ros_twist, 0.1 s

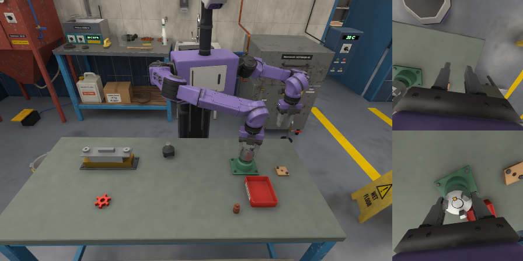R 523 64 95, 0 0 -100, 48 88 0, 59. L 425 300 146, 0 0 -100, 25 97 0, 34. Base. Camera 1123 -362 722, -77 24 -59, 27 96 3

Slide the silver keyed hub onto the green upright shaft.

right_twist: {linear: {x: 0.000, y: 0.000, z: -0.010}, angular: {x: 0.00, y: 0.00, z: 0.00}}
right_gripper: {position: 0.073}
left_twist: {linear: {x: 0.000, y: 0.000, z: 0.000}, angular: {x: 0.00, y: 0.00, z: 0.00}}
left_gripper: {position: 0.034}
cmd_vel: {linear: {x: 0.000, y: 0.000}, angular: {z: 0.00}}
